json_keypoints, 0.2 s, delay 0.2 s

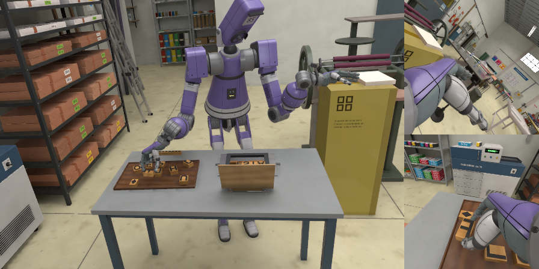R 422 -487 77, 45 -16 -88, -33 -94 0, 28, tips 15 16 124, 15 75 125, 7 44 67, -10 40 59. L 390 509 387, 71 69 -14, 69 -72 -6, 96, tips 15 12 123, 21 -106 124, 4 -106 125, -13 -107 122. Base. Camera 1723 -324 820, -91 7 -42, 12 99 -9
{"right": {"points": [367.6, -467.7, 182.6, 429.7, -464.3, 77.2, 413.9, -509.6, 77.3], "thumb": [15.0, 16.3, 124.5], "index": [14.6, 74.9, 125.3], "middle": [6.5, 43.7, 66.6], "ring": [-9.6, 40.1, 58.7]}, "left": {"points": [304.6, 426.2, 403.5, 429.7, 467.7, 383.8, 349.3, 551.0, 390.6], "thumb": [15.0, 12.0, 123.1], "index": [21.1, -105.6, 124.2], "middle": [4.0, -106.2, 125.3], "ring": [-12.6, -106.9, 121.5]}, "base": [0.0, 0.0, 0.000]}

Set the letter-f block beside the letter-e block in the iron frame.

{"right": {"points": [378.4, -407.5, 202.5, 435.8, -391.6, 97.0, 435.5, -425.1, 97.1], "thumb": [16.2, 30.5, 122.4], "index": [16.2, 61.4, 122.7], "middle": [6.5, 44.7, 62.9], "ring": [-9.7, 41.1, 56.8]}, "left": {"points": [304.4, 426.2, 403.4, 429.6, 467.6, 383.6, 349.2, 551.0, 390.4]}, "base": [0.0, 0.1, 0.000]}
